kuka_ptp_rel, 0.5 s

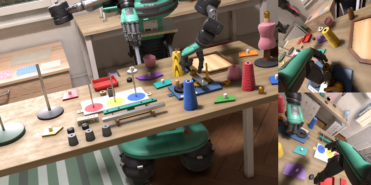R joints 89 51 -70 129 57 -92 72, 452 -95 205, 1 -1 -100, 100 0 1, 96, tips 15 -12 123, 21 106 124, 4 106 125, -13 107 122, -28 104 102. L joints 82 9 -57 30 90 -104 -108, 572 115 67, 0 -1 -100, 63 78 0, 35, tips 15 -21 125, 24 -72 126, 6 -72 126, -10 -41 66, -21 -39 60. Torso joints 224. Camera 2001 -187 671, -91 4 -42, 11 98 -14

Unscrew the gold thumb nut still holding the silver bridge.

L: PTP_REL {A1 -0.47, A2 0.20, A3 0.07, A4 0.40, A5 -0.13, A6 0.42, A7 0.15}
L: GRIP(33.5)
L: SET_thumb({thumb_x -0.1, thumb_y -3.5, thumb_z 0.0})
L: SET_index({index_x 0.0, index_y 3.0, index_z 0.0})
L: SET_middle({middle_x 0.0, middle_y 3.0, middle_z 0.0})
